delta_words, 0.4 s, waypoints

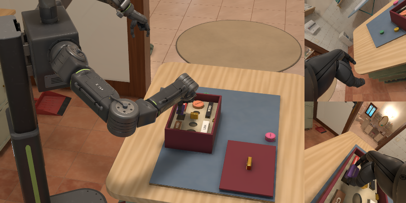R 90 1072 1612, -11 99 10, 22 -7 97, 22, tips 12 16 104, 12 63 105, 5 38 52, -8 35 47, -18 35 43. L -68 968 2039, 0 100 0, -99 0 -12, 32, tips 13 -8 104, 12 -70 106, 5 -37 62, -9 -34 55, -18 -33 50. Base. Camera 1180, -1 54 84, 100 2 0

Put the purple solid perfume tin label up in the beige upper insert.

R down 13 tipaway 0 close 15t501513498i501488498m500500500r500499501l500500500 L right 0 close 1t500501500i500500500m500500500r500500499l500500500 B500500500
